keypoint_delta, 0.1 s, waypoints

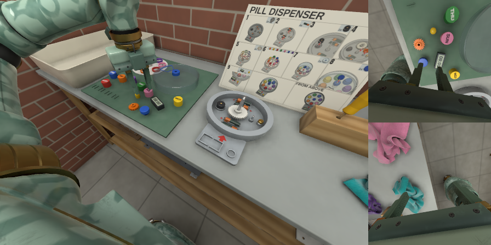R 544 113 -194, 0 100 0, -52 0 -85, 110. L -134 230 340, 0 100 -1, 83 0 56, 33. Base. Head 32 50. Camera 331, 0 77 64, 100 0 0

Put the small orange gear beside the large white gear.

R500500501500501499500500499 L446537505497499502499499500 B500500500 E496501
